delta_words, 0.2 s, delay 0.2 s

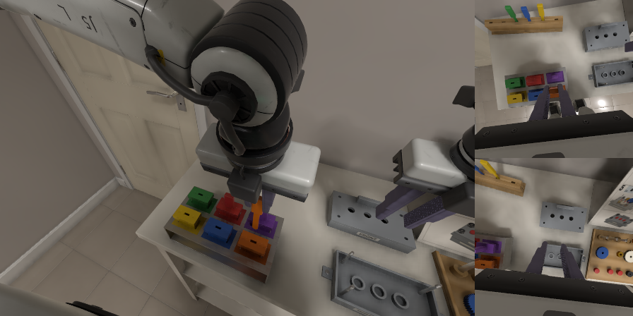R 286 313 181, 8 98 18, 92 0 -39, 34. L 37 292 196, 11 96 25, 92 -1 -39, 21. Base. Camera 502, 0 69 73, 100 0 0

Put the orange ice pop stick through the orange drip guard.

R right 0 tipaway 0 L left 5 down 10 near 22 close 5 B500500500
